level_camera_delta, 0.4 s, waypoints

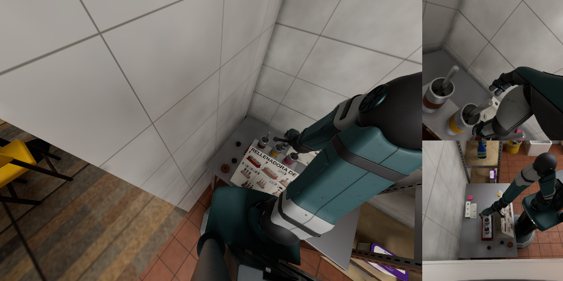R 398 662 378, 2 100 7, 53 -7 84, 70, tips 15 5 124, 24 90 125, 6 89 125. Base. Camera 931, 0 86 51, 100 0 0

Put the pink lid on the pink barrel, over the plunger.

R543446495499510500508t500495500i500504500m500504500 B500500500
